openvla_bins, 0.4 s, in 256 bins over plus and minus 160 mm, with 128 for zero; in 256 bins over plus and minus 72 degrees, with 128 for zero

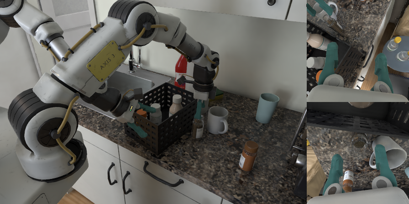R 170 28 822, 1 84 54, 35 -51 79, 62. L -19 62 704, 77 50 40, -31 84 -45, 72. Camera 600, -1 -84 -54

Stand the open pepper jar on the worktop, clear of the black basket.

129 147 143 128 128 128 220 128 128 128 128 128 128 255
